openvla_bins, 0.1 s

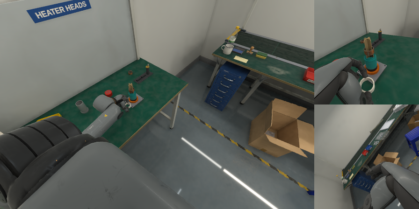R 508 87 283, -27 -62 73, 92 6 39, 96, tips 17 -13 122, 29 106 123, 6 107 125, -18 107 121. L -183 10 799, 42 49 76, 31 71 -63, 18, tips 17 -23 108, 26 -69 109, 6 -45 64, -13 -42 57. Base. Head 35 52. Camera 715, 0 -61 -79

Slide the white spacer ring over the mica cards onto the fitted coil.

128 128 128 128 128 128 255 128 128 128 128 128 128 128 128 128 128 128 128 122 109 126 128 125 123 7 128 128 128 128 128 128 128 128 128 128 128 128 128 128 128 128 128
